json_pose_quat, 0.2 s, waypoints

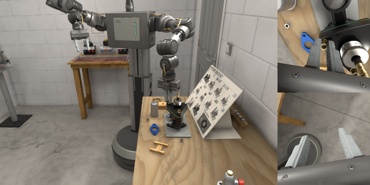R 509 -136 384, 28 33 -90, 77 -64 0, 56. L 607 456 152, 0 0 -100, 20 98 1, 12. Base. Camera 1542 676 630, -84 -35 -41, -37 93 -3
{"right": {"position": [0.509, -0.136, 0.384], "rotation": [0.091, -0.884, -0.413, -0.199], "gripper": 0.056}, "left": {"position": [0.607, 0.456, 0.152], "rotation": [0.001, 0.101, 0.995, 0.003], "gripper": 0.012}, "base": [0.000, 0.000, 0.000]}

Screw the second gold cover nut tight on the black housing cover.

{"right": {"rotation": [0.091, -0.884, -0.415, -0.197]}, "left": {"position": [0.607, 0.455, 0.153], "rotation": [0.002, 0.325, 0.946, 0.002], "gripper": 0.000}}
